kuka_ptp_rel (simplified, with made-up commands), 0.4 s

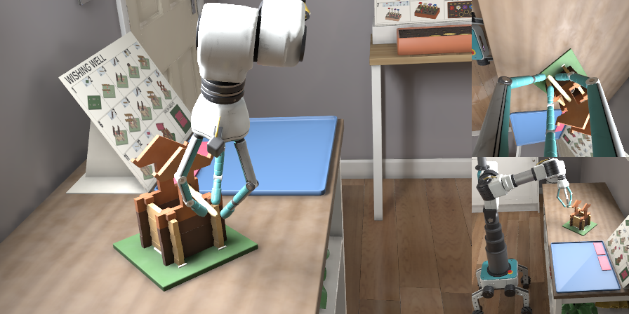R joints 113 5 -113 104 94 -77 119, 554 72 929, 20 -19 -96, 89 -37 26, 24, tips 0 -19 199, 16 10 199, -16 9 199. Torso joints 330. Base. Camera 315 948 1383, 20 -90 -38, -98 -18 -10

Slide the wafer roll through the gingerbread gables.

PTP_REL {A1 1.10, A2 -4.15, A3 -2.26, A4 -0.10, A5 -1.49, A6 -1.59, A7 15.53}
GRIP(24.0)
SET_torso({t1 -1.1})
